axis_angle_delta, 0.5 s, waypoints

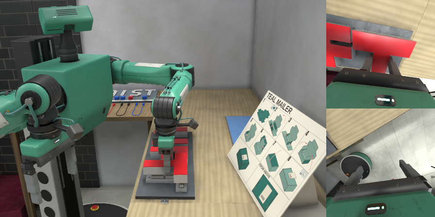R 405 -563 224, 0 0 -100, 0 -100 0, 110. L 528 -175 71, 0 1 -100, 29 -96 0, 43. Base. Camera 861 -1034 606, -35 87 -34, 93 35 -4

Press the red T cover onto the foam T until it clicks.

right position: 0.0 0.0 -0.2; rotation: -0.64 -0.76 0.07 0.1
left position: 0.0 0.1 -0.6; rotation: -0.24 -0.71 -0.67 0.2; gripper: 3.3
base: 0.0 0.0 -0.1
